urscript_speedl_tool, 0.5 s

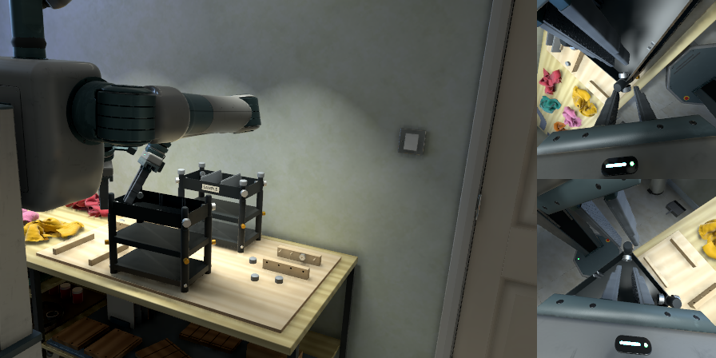R -426 472 1428, -43 86 -28, -38 11 92, 24. L -493 469 1389, -13 94 32, 37 34 -87, 34. Base. Camera 1511, 1 26 97, 100 -5 0

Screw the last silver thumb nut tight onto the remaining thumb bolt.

speedl(in_tool([-0.156, -0.012, -0.163, -0.04, -0.36, -0.24]), a=5) # right
rq_move(207) # right
speedl(in_tool([0.056, -0.076, -0.178, -0.03, 0.06, -0.14]), a=5) # left
rq_move(187) # left
set_base([0.000, 0.000, 0.000])
